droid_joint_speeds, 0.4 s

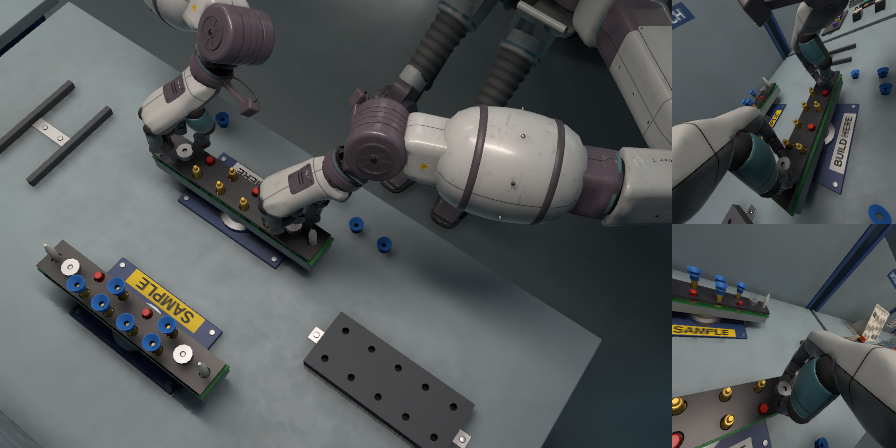R joints 134 41 -86 113 62 -107 104, 753 -142 102, 0 0 -100, 79 -62 0, 9, tips 19 37 152, 24 78 154, 9 56 79. L joints 141 49 -96 113 82 -58 29, 741 87 103, 1 1 -100, -78 62 0, 8, tips 22 -38 153, 23 -79 154, 9 -54 80. Torso joints 270. Base. Camera 1088 429 1058, -36 -27 -89, -63 78 2

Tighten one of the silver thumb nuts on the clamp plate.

[0.13, 0.03, -0.16, 0.03, 0.06, 0.16, -0.07, 0.91, -0.003, -0.030, 0.004, -0.003, 0.028, 0.004, 0.000, 0.000, 0.000, 0.02, -0.01, -0.02, 0.03, -0.09, -0.04, 0.18, 0.92, -0.002, 0.026, 0.006, -0.004, -0.026, 0.006, 0.000, 0.002, 0.002, 0.001, 0.000, 0.000, 0.000]
